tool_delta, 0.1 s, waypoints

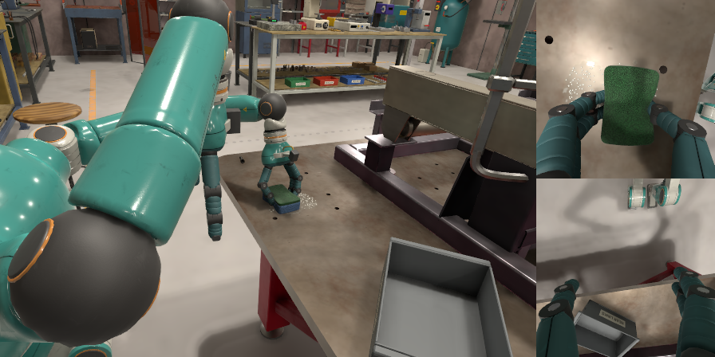R -74 275 457, 0 100 0, -27 0 96, 126, tips 0 -75 146, 12 74 147, -12 74 147. L 61 488 843, 16 96 -25, -85 1 -52, 43, tips 0 32 146, 12 -29 147, -12 -28 147. Camera 1268, 2 46 89, 100 -5 0

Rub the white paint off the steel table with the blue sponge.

R499500500500500500500 L471505495499500500485t500495499i500505499m500502499
